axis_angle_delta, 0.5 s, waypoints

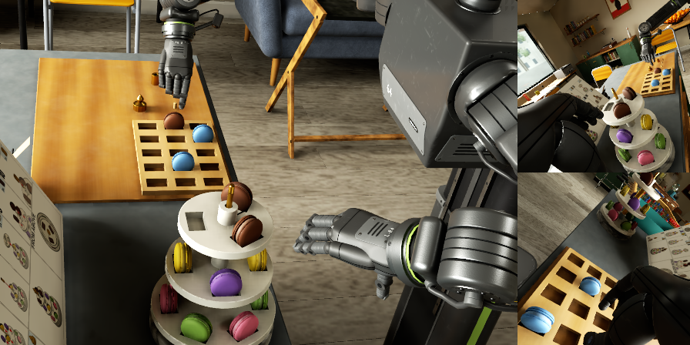R 441 -296 118, -5 -4 -100, 13 99 -5, 17, tips 12 18 104, 13 60 106, 6 36 62, -8 33 56, -17 33 50. L 336 375 298, -3 -36 -93, -66 71 -25, 81, tips 13 10 103, 18 -89 104, 3 -90 105, -11 -90 102, -24 -88 86. Base. Camera 616 906 804, -24 -79 -57, -97 19 14

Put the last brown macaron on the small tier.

right position: 0.2 -5.4 -4.4; rotation: -0.13 -0.59 0.80 11.1; thumb: 0.0 0.0 0.0; index: 0.0 -0.1 0.0; middle: -0.1 0.0 0.0; ring: 0.0 0.0 0.0; little: 0.0 0.0 0.0
left position: 0.0 0.0 0.0
base: 0.0 0.0 0.0
